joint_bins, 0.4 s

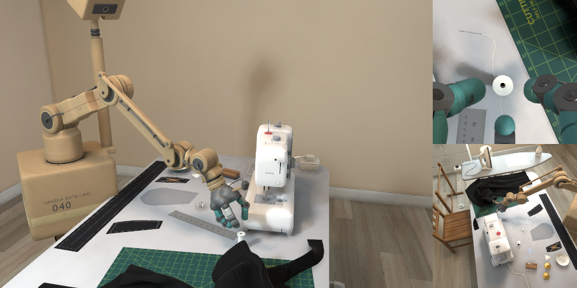R joints -29 67 126 0 57 120, 752 400 101, 48 26 -84, 5 -96 -27, 42, tips 0 -32 119, 27 16 119, -28 16 120. Torso joints 93. Camera 1688 -200 732, -83 47 -32, 49 87 -1

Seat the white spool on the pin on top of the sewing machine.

128 133 129 128 128 129 83 128 128 128 128 128 128 128 128 128 128
